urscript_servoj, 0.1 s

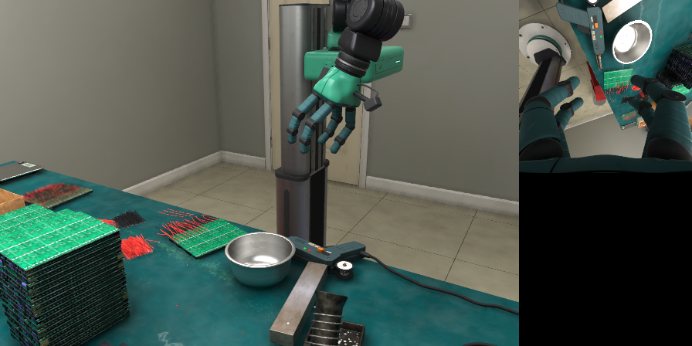R joints 64 50 99 -37 41 73, 190 -487 249, -38 -12 -92, -23 -95 22, 73, tips 18 -45 147, 18 45 146, -18 45 146, -18 -45 146. Torso joints 955. Camera 560 -1223 478, -53 78 -33, 83 56 -3
servoj([1.1117, 0.8714, 1.7249, -0.6417, 0.7225, 1.2671])
rq_move(107)
set_thumb([0.018, -0.045, 0.147])
set_index([0.018, 0.045, 0.146])
set_middle([-0.018, 0.045, 0.146])
set_ring([-0.018, -0.045, 0.146])
set_torso([0.955])

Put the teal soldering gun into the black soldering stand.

set_torso([0.930])
